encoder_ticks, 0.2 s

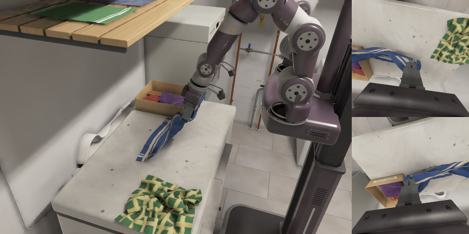R joints -31 17 21 114 -28 17 57, 405 -18 221, 27 0 -96, 0 100 0, 3. L joints 5 3 36 114 7 11 -13, 408 214 221, 27 0 -96, 1 100 0, 2. Torso joints 829. Base. Camera 149 1104 812, 27 -79 -54, -94 -33 2
1696,2241,2283,3343,1730,2242,2696,3,2104,2077,2461,3348,2133,2177,1902,2,829,0,0,2048

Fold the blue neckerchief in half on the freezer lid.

1682,2163,2272,3393,1730,2274,2704,1,2100,1995,2435,3407,2128,2210,1913,0,829,0,0,2048
